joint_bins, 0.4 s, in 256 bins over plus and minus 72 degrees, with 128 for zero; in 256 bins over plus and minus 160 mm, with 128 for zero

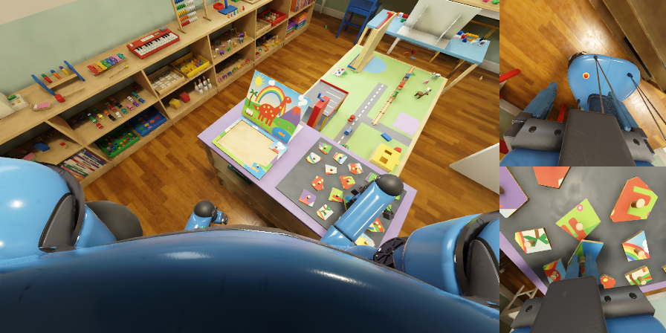R joints 39 -2 116 0 -114 -83, 335 -424 846, 0 -1 -100, 69 -72 0, 12. L joints -11 -34 119 0 -84 11, 215 190 726, 0 0 -100, 0 -100 0, 94. Torso joints 674. Base. Camera 93 6 1580, 46 5 -89, 11 -99 0

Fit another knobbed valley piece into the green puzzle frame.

94 125 132 128 127 213 0 128 128 128 128 128 128 255 128 128 128 128
